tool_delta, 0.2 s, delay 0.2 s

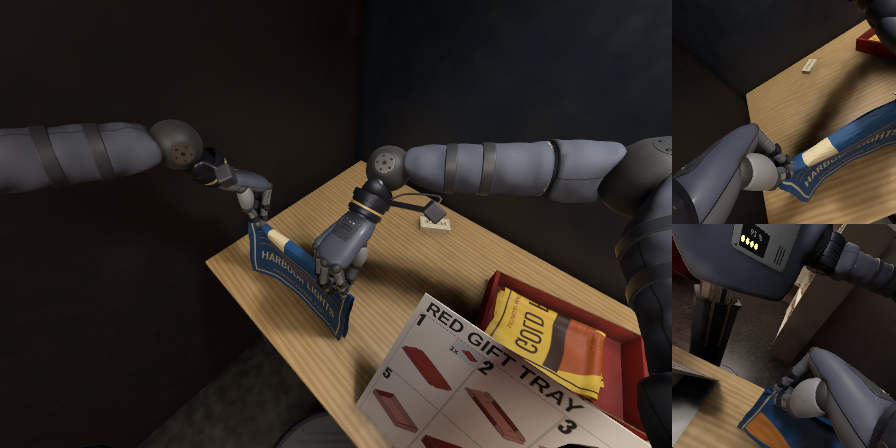R 11 432 224, -4 97 -25, -73 -20 -65, 0, tips 15 38 125, 22 50 126, 3 52 126, -13 47 121, -27 49 110. L -165 433 388, 0 98 -21, -66 -15 -74, 0, tips 14 -42 125, 21 -48 125, 2 -52 126, -13 -47 122, -28 -48 110. Base. Head 0 49. Camera 1441, 0 75 66, 100 0 0

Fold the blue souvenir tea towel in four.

R496470515500500500500t505538481i498479491m502489495r500500500l500500500 L498470515500500500500t505464480i498519491m502512493r500499500l500500500 E500501
